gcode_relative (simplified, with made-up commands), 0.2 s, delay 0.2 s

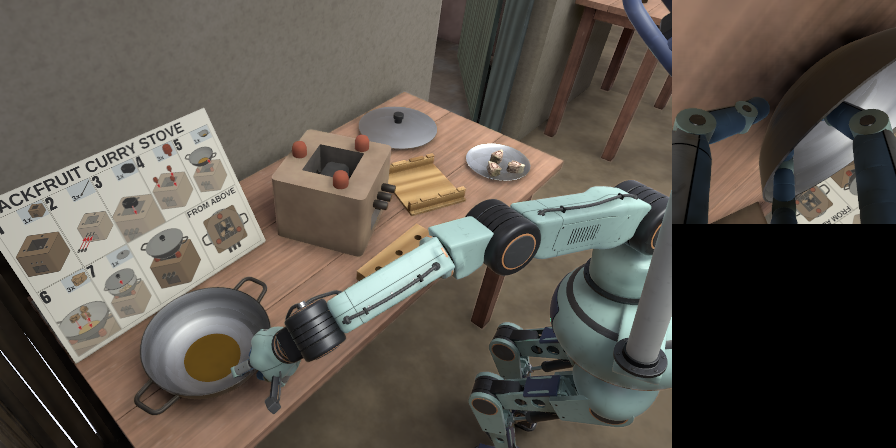R 515 585 46, 57 3 -82, 82 2 57, 29, tips 0 -23 147, 20 11 146, -19 11 146. Base. Camera 117 963 899, 37 -64 -68, -87 -50 0

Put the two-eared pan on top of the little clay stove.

G91 G1 X0.0 Y0.0 Z0.0 A0.0 B0.0 C0.0 S15.5
M100 (thumb) 0.0 4.4 0.1
M100 (index) -2.2 -2.1 0.1
M100 (middle) 2.1 -1.1 0.1
